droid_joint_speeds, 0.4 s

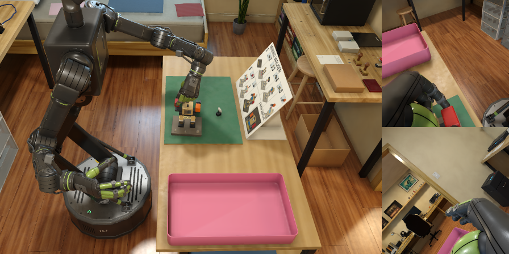R joints -31 11 81 115 115 -57 23, 219 -539 1097, 87 49 4, 49 -87 10, 96, tips 15 -12 123, 21 106 124, 4 106 125, -13 107 122, -28 104 102. L joints 65 8 -62 71 96 -90 -28, 410 -63 975, -43 10 -90, 9 99 7, 16, tips 16 -25 124, 16 -66 126, 6 -45 62, -10 -43 55, -22 -42 51. Torso joints 467. Base. Camera 383 -1183 1963, 6 69 -72, 100 -4 4

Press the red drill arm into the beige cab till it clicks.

[0.00, 0.00, 0.00, 0.00, 0.00, 0.00, 0.00, 0.00, 0.000, 0.000, 0.000, 0.000, 0.000, 0.000, 0.000, 0.000, 0.000, 0.000, 0.000, 0.000, 0.000, 0.000, 0.000, -0.01, 0.00, -0.01, 0.00, -0.01, 0.01, -0.02, 0.99, 0.000, 0.000, 0.000, 0.000, 0.000, 0.000, 0.000, 0.000, 0.000, 0.000, 0.000, 0.000, 0.000, 0.000, 0.000, 0.000, 0.000, 0.000, 0.000]
